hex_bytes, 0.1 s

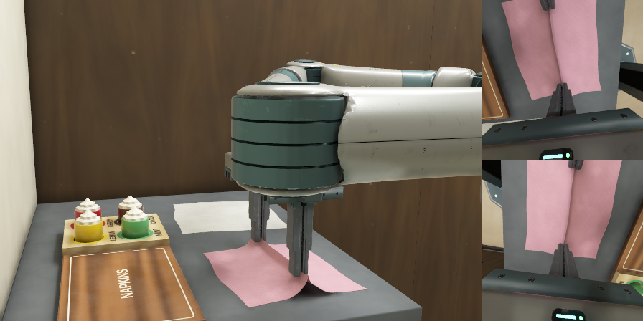R 38 330 978, 0 100 0, -95 0 -32, 2. L 98 328 807, 0 100 0, 95 0 32, 2. Base. Camera 368, 0 18 98, 100 -1 0

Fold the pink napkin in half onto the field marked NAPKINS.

8068146CC800800800F7C7FD7E76D8800800800F9D800800800
